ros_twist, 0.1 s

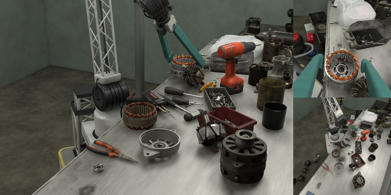R 259 317 84, -37 53 -77, 82 57 0, 143. Camera 1947 -485 715, -86 31 -41, 34 94 0

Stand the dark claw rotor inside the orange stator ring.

twist: {linear: {x: 0.000, y: 0.000, z: 0.044}, angular: {x: 0.00, y: 0.00, z: 0.00}}
gripper: {position: 0.143}
